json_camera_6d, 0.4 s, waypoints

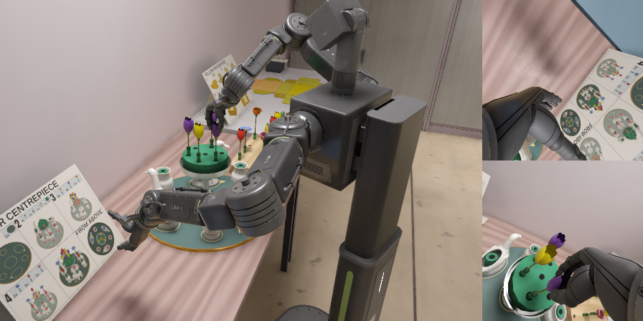R -82 -105 1371, -2 87 49, -66 -38 65, 21, tips 12 21 105, 20 54 105, 5 55 105, -9 36 49, -18 35 44. L -324 182 1112, -84 -7 53, -15 -92 -37, 81, tips 13 12 103, 17 -91 104, 4 -92 105, -11 -92 102, -23 -90 84. Base. Camera 864, 3 -88 -48
{"right": {"position": [-0.082, -0.105, 1.371], "rotation": [-0.749, 0.312, -0.585, -0.663, -0.380, 0.646], "gripper": 0.021, "thumb": [0.012, 0.021, 0.105], "index": [0.020, 0.054, 0.105], "middle": [0.005, 0.055, 0.105], "ring": [-0.009, 0.036, 0.049], "little": [-0.018, 0.035, 0.044]}, "left": {"position": [-0.324, 0.182, 1.112], "rotation": [-0.517, 0.390, -0.762, -0.153, -0.918, -0.366], "gripper": 0.081, "thumb": [0.013, 0.012, 0.103], "index": [0.017, -0.091, 0.104], "middle": [0.004, -0.092, 0.105], "ring": [-0.011, -0.092, 0.102], "little": [-0.023, -0.090, 0.084]}, "base": [0.000, 0.000, 0.000]}

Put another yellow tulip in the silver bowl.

{"right": {"position": [-0.072, -0.151, 1.366], "rotation": [-0.751, 0.303, -0.586, -0.660, -0.379, 0.649], "gripper": 0.046, "thumb": [0.012, 0.007, 0.105], "index": [0.020, 0.070, 0.105], "middle": [0.005, 0.069, 0.105], "ring": [-0.009, 0.035, 0.053], "little": [-0.018, 0.034, 0.046]}, "left": {"position": [-0.324, 0.182, 1.112], "rotation": [-0.516, 0.390, -0.763, -0.153, -0.918, -0.366], "gripper": 0.081, "thumb": [0.013, 0.012, 0.103], "index": [0.017, -0.091, 0.104], "middle": [0.004, -0.091, 0.105], "ring": [-0.010, -0.092, 0.101], "little": [-0.023, -0.090, 0.085]}, "base": [0.000, 0.000, 0.000]}
